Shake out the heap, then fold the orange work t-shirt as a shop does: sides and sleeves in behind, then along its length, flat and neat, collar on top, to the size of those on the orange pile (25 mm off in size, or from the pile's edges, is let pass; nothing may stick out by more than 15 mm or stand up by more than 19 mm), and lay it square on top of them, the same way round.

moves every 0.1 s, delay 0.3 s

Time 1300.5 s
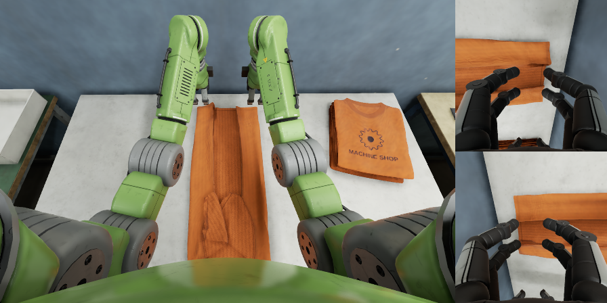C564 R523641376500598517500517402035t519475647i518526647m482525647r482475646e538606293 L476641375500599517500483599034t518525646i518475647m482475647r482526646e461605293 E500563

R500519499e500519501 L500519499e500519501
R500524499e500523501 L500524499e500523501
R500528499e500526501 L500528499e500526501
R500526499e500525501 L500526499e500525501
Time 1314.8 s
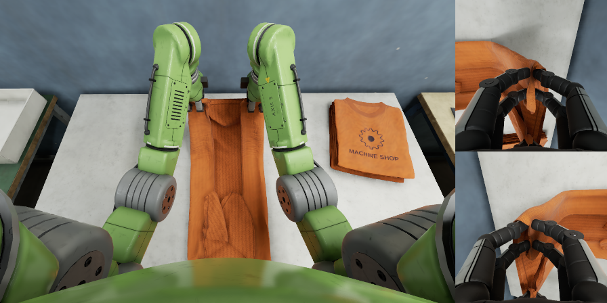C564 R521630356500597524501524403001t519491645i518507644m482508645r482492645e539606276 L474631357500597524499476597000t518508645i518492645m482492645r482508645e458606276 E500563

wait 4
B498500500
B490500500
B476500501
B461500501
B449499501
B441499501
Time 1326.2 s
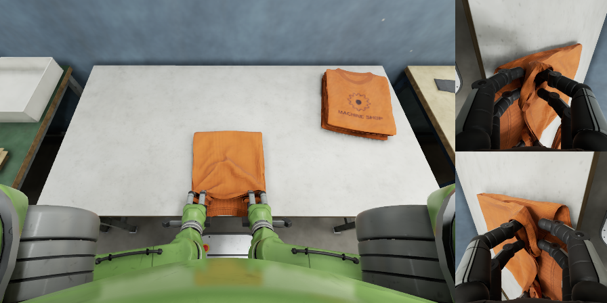C564 R523680292500571570500570429022t519481646i518519647m482519646r482482647e598623237 L474680292500570571500429570022t518519647i518481647m482481647r482518646e400623236 E500563

R500497492t500499500i500501500m500501500r500499500 L500497492t500501500i500499500m500499500r500501500
R500496491 L500496491
R500495489t500499500i500502500m500502500r500498500 L500495489t500501500i500498500m500499500r500502500
R500495488t500499500 L500494488t500501500m500499500
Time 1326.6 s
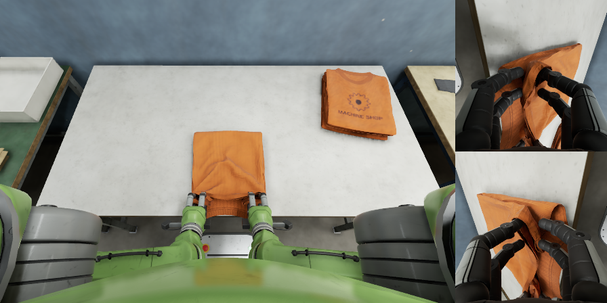C564 R523679290500571570500570429022t519481646i518519647m482519646r482481647e599623240 L474679290500570571500429570022t518519647i518481647m482481647r482519646e399623241 E500563

R500494488t500499500i500502500m500502500r500498500 L500494488t500501500m500499500r500502500
R500490490t500497500i500502500m500503500r500497500 L501490490498500500500t500503500i500498500m500497500r500503500
R500486492498500499500t500498500m500502500r500498500 L500486492497500500500t500502500m500498500r500501500
R500484493496500500500t500497500i500503500m500503500r500496500 L500484493497500500500t500504500i500496500m500496500r500503500
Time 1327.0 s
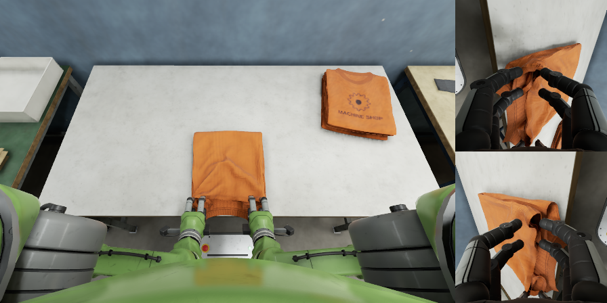C564 R523677286500571570500570429025t519480646i518521647m482520647r482480647e599622249 L474677286500570571500429570025t518520647i518479647m482480647r482520646e399622250 E500563

R500483494496501500500i500502500r500498500 L500483494496500500500t500501500i500498500m500498500r500502500
R500482501495501500500t500497500i500504500m500504500r500496500 L500482501495500501500t500503500i500496500m500496500r500504500
R500480510493500499500t500499500i500502500m500502500r500499500 L500480510493499501500t500501500i500499500m500499500r500502500
R500479515492500500500t500496500i500504500m500503500r500497500 L500479515492499500500t500504500i500496500m500496500r500504500
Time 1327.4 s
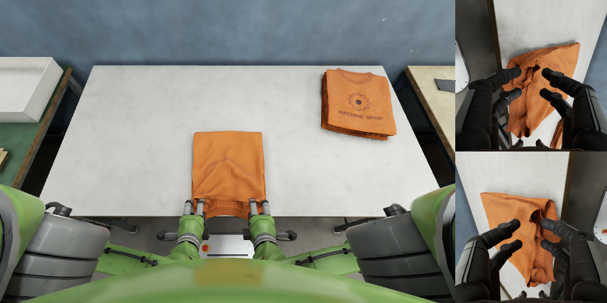C564 R523672282500573568500568427030t519477646i518523647m482523647r482477647e599621253 L475672282501573569500431573030t518523647i518477647m482477647r482523646e399621254 E500563

R500479516493500500500t500498500i500502500m500501500r500499500 L500479516493500499500t500501500i500499500m500499500r500501500
R500479516493500500500t500496500i500504500m500504500r500496500 L500479516493500500500t500504500i500496500m500496500r500504500
R500480517493500500500m500503500 L500479517493500500500
R500486513495500500500 L500486513495500500500
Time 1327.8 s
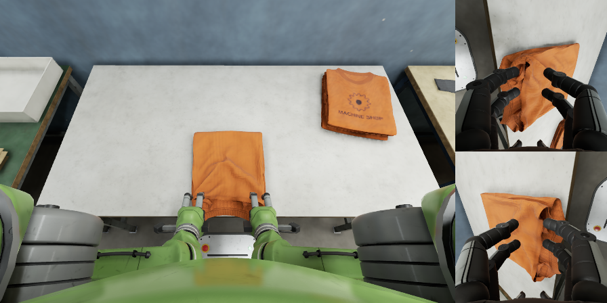C564 R523665285500579561500561421036t519474646i518526647m482526647r482474647e599620238 L475665284499579561500439579036t518526647i518474647m482474647r482526647e399620238 E500563

R500494506 L500494506
R500499502500500500500 Le503509500
hold
hold
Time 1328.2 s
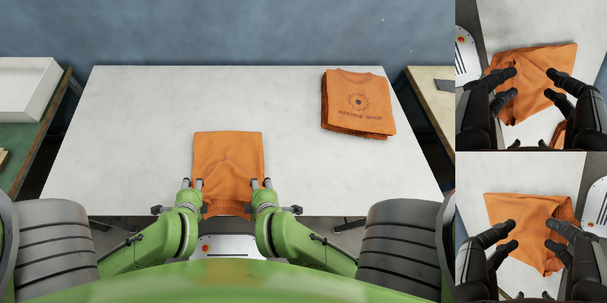C563 R523657291500585553500553415044t519470646i518530647m482530647r482470647e589622223 L475657291500585553500447585043t518530647i518470647m482470647r482530647e409622222 E500563

R500504509502500500500t500501500i500497500m500498500r500503500 L501504510502500500500t500498500i500503500m500503500r500498500
R499508519503500500500t500505500i500494500m500495500r500506500e484514491 L502508520503500500500t500495500i500506500m500506500r500495500e508503494
R498509525504500500500m500495500e487511494 L503509526504500500500t500495500e521510490
R497508526504500500500t500505500i500494500m500495500r500506500e480513494 L503509526504500500500t500495500i500506500m500506500r500495500e513507495
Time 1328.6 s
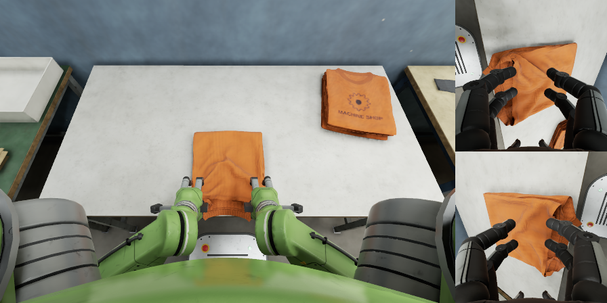C564 R523657291500585553500553415044t519470646i518530647m482530647r482470647e588622222 L475657291500585553500447585044t518530647i518470647m482470647r482530647e410623221 E500563

R497509526504500500500t500505500i500494500m500495500r500506500 L503509526504500499500t500495500i500506500m500506500r500495500
R497509525504500500500t500505500i500494500m500495500r500506500e489507499 L503509525504500500500t500495500i500506500m500506500r500495500e520513498
R497509524504500500500t500505500i500494499m500495500r500506499e483508499 L503508526504500500500t500495500i500506500m500506500r500495500e511511501
R498509524504500500500t500505500i500494499m500495500r500506499 L503509525504500500500t500495500i500506500m500506500r500495500
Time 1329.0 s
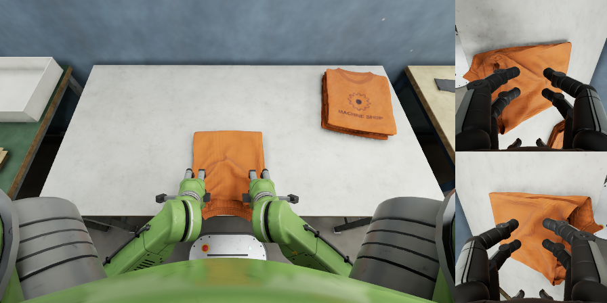C564 R522660301500582557500557418033t519475646i518524647m482525647r482476647e581626219 L476660301500582557500443582032t518524647i518476647m482476647r482525647e417625218 E500563

R498510524504500501500t500504500i500494500m500495500r500506500 L503510524504500500500t500495500i500506500m500506500r500495500
R498511521504500500500t500505500m500495500 L503510522504500500500t500495500i500506500m500506500r500495500
R498513519t500504500i500495500m500495500r500505500 L502511518t500495500i500506499m500506499r500495500
R499515516t500505500i500495500m500495500r500506500 L500512515t500495500i500506499m500506499r500495500
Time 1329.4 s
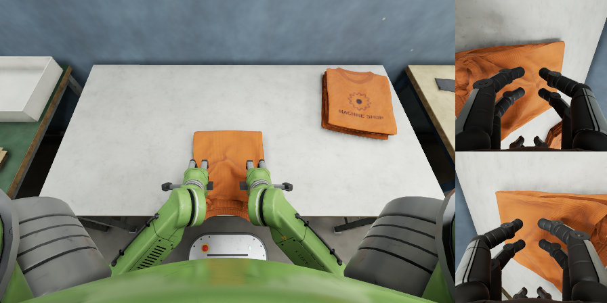C564 R521663311501579562500562421019t519482646i518517646m482519647r482483646e573630219 L477663311500579562500438579019t518518647i518483647m482483647r482519647e425629218 E500563

R500516513t500504500i500495500m500495500r500505500 L500513513t500495500i500506500m500506500r500495500
R500516511t500505500i500495500m500495500r500505500 L500514511t500495500i500505500m500505500r500495500
R500516508t500505500i500494500m500494500r500505500 L500514508t500495500i500504500m500504500r500495500
R500516505t500505500i500496500m500494500 L500513506t500496500r500495500
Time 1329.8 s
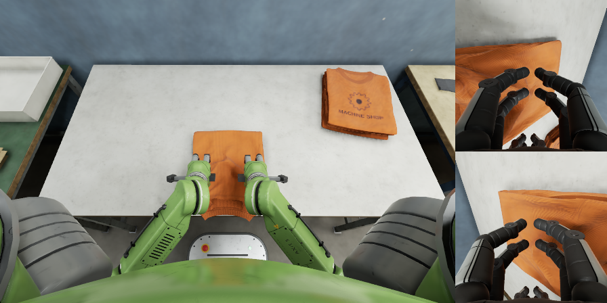C564 R520669319501577564500564423007t519487646i518511647m482513647r482489647e568633220 L478668319499577564500436577005t518511647i518490646m482490647r482513647e431632220 E500563

R500513501t500501500i500498499m500498499r500503499 L500511501t500498499r500498499
R501511497t500506498i500490496m500491496r500510496 L499509497t500495498i500508497m500507497r500494497
R501508492t500504498i500492497m500493497r500508497 L499507493r500494497
R501506489t500507497i500490496m500490496r500511496 L499506489t500490495i500515493m500514493r500487494
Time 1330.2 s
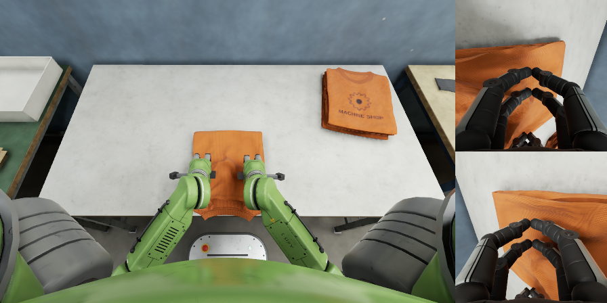C564 R520675323501577564500564423000t519493647i518506647m482508647r482494647e565634221 L478674323500577564500436577000t518507647i518493647m482494647r482508647e434633221 E500563

R501504487t500512494i500482491m500482491r500518491 L498505486t500484492i500523488m500522488r500479489
R502503485t500517491i500476486m500475486r500524486 L497504485t500483491i500525486m500523487r500477488
R503502484 L497503484i500524486
R503501484m500476487 L497502483
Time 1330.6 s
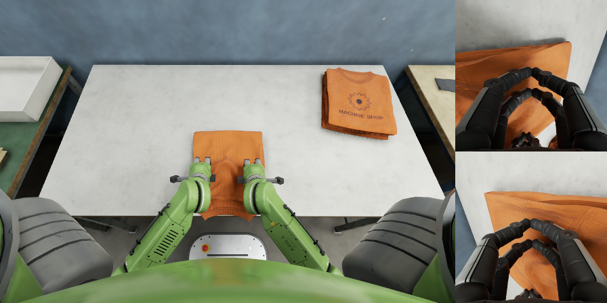C564 R521679321501577564500564423000t519493647i518505647m482507647r482495647e568634220 L477677321500577564500436577000t518506647i518495647m482496646r482507646e432633219 E500563

R502501483 L497502483
R502501483 L497503483
R503502483 L497502484
R503501483 L496503483
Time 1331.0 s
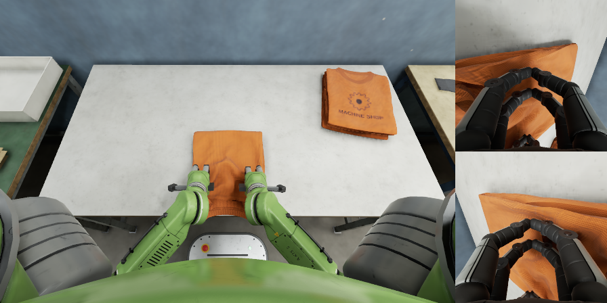C564 R522680314501577564500564423000t519494646i518504647m482506647r482496647e573632217 L476678314500576564500436576000t518505647i518495647m482497646r482507646e426631216 E500563

R504501483 L496502484
R504501484 L495502484
R504501484 L495502484
R504501484 L495503484
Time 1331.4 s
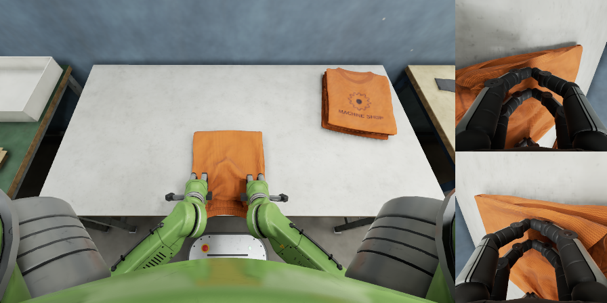C564 R523681307501577564500564423000t519494646i518504647m482506647r482496647e580629217 L475679307500576564500436576000t518505647i518495647m482497646r482507646e419628215 E500563

R504501485 L496502485
R504501486 L495502485
R503501486 L496502486
R502501486 L497501487
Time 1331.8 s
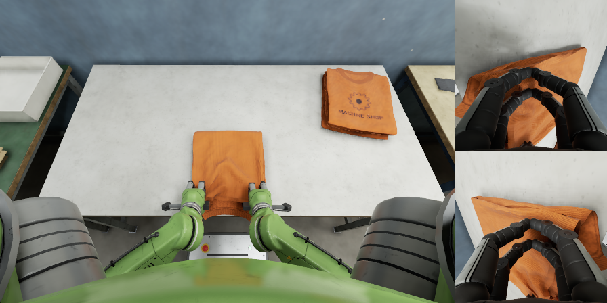C564 R524681300501576564500564424000t519494646i518504647m482506647r482496647e588626218 L473680301500576565500435576000t518505647i518495647m482497646r482507646e411625216 E500563

R502500487 L498501487
R502500488 L498501488
R501500489 L497501488
R501500489 L498500488
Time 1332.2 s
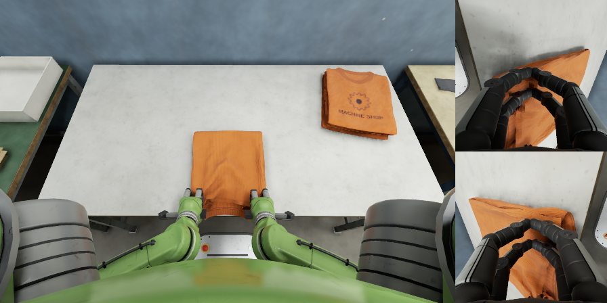C564 R526681294501576564500564424000t519494646i518504647m482506647r482496647e595623224 L471681295500576565500435576000t518505647i518495647m482497646r482507646e403622221 E500563

R501499489 L498499489
R501498489 L498498490
R500496490 L499496490
R500493492 L500493491
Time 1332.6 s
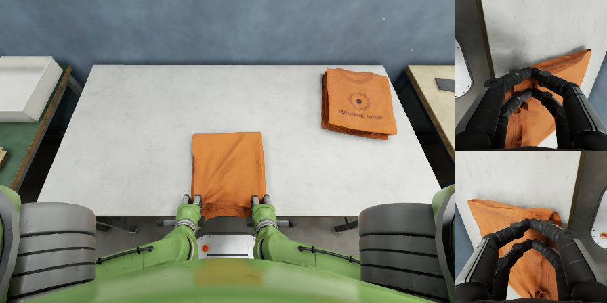C564 R526681289501576565500565424000t519494646i518504647m482506647r482496647e600622233 L470681290500576565500435576000t518505647i518495647m482497646r482507646e397620230 E500563

R499489494 L501489493
R499486495 L502486495
R498482496 L503483497
R498482497 L503482498
